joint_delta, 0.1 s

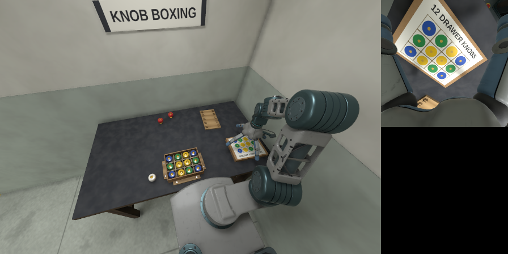R joints 95 -66 14 125 0 41 -113, 321 -315 75, -1 0 -100, 9 100 0, 160, tips 0 -121 139, 121 0 140, 0 122 139, -122 0 139. Torso joints 574. Base. Camera 13 140 741, 61 -19 -77, -30 -95 0

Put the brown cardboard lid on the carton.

R506509515498502482486500t500500500i501500500r500500500 B500500500
